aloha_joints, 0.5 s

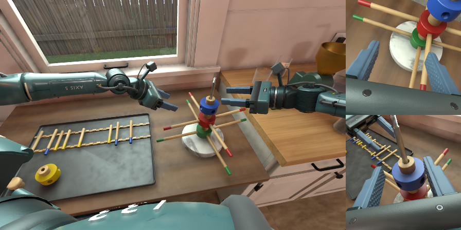R joints 93 30 -117 76 11 37 -106, 563 8 280, 11 95 -30, 99 -12 0, 56. L joints 75 66 -90 107 -91 27 -11, 531 203 220, 53 -58 -62, -73 -68 1, 67. Torso joints 480. Base. Head 21 45. Camera 105 29 610, 66 25 -71, 36 -93 0
[1.302, 1.147, -1.579, 1.861, -1.588, 0.469, -0.193, 0.61, 1.622, 0.519, -2.035, 1.332, 0.193, 0.647, -1.856, 0.51, 0.480, 0.000, 0.000, 0.000, 0.364, 0.786]

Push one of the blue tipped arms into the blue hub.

[1.121, 1.355, -1.617, 1.812, -1.723, 0.272, -0.045, 0.22, 1.561, 0.366, -2.024, 1.208, 0.169, 0.609, -1.832, 0.51, 0.480, 0.000, 0.000, 0.000, 0.361, 0.785]
